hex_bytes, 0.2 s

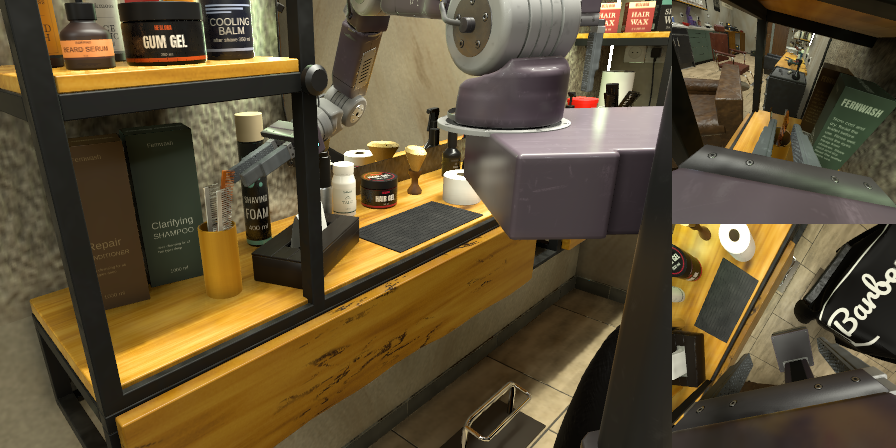R 381 99 923, 0 100 0, 100 0 -4, 110. L -163 219 816, -67 34 -66, -70 1 72, 26. Camera 412, -1 36 93, 100 3 0

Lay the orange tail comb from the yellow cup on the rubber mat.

8008008008008008000008027FC88A800800800C35
